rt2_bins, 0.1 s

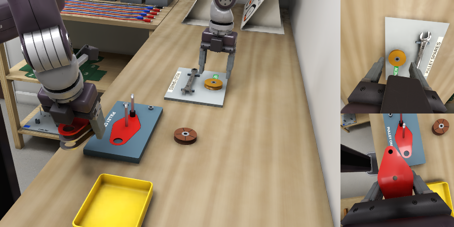R 374 -165 100, -5 40 -92, 100 10 -1, 68. L 551 303 59, -2 0 -100, -100 0 2, 72. Base. Camera 725 -704 517, -25 82 -52, 95 32 4

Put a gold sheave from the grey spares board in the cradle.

0 128 128 128 128 128 128 99 128 128 128 128 128 128 61 128 128 128
